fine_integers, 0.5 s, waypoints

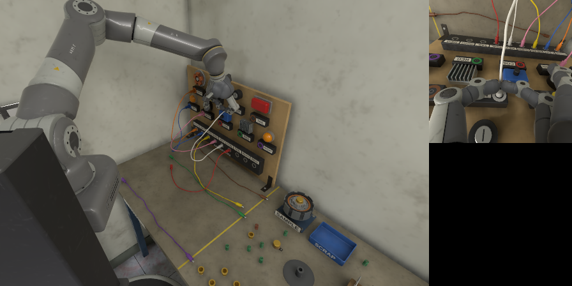R 556 -445 321, 25 -22 -94, 74 67 4, 0, tips 0 -13 158, 30 94 176, 0 10 160, -30 94 176. Base. Camera -367 -329 798, 82 -6 -58, -7 -100 0
55622,-44514,32084,11513,25674,-1474,28,0,-1316,15760,3034,9439,17611,0,1042,16017,-3034,9419,17608,0,0,0

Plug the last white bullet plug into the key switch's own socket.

54732,-42946,32084,11511,25705,-1469,478,0,-1628,15777,3034,9450,17602,0,1336,16022,-3034,9556,17565,16,0,-4
